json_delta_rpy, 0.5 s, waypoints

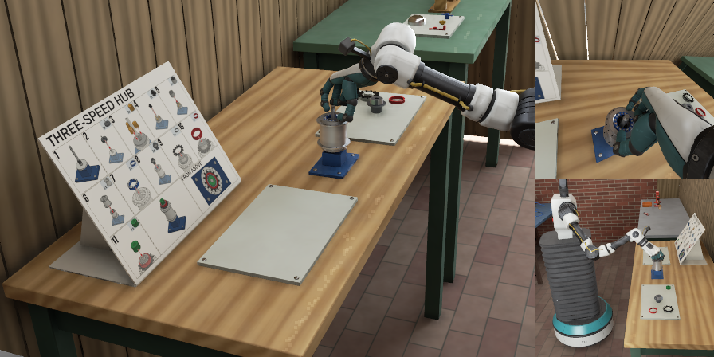R 580 -495 117, 32 19 -93, 58 -81 3, 27, tips 16 18 107, 17 74 108, 6 44 64, -10 42 57, -22 41 52. Base. Camera 428 1012 735, 18 -88 -45, -98 -17 -6

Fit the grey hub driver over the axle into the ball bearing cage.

{"arm": {"position": {"x": -16.0, "y": -11.7, "z": 25.9}, "grip": 0.31, "thumb": {"thumb_x": 0.5, "thumb_y": -1.9, "thumb_z": -0.3}, "index": {"index_x": -1.0, "index_y": 3.0, "index_z": -1.0}, "middle": {"middle_x": 0.0, "middle_y": -0.7, "middle_z": 9.9}, "ring": {"ring_x": 0.1, "ring_y": 0.2, "ring_z": 6.1}, "little": {"little_x": 0.5, "little_y": -2.5, "little_z": 6.2}}, "base": {"forward": -0.1, "left": -0.1, "turn_left": 0.0}}
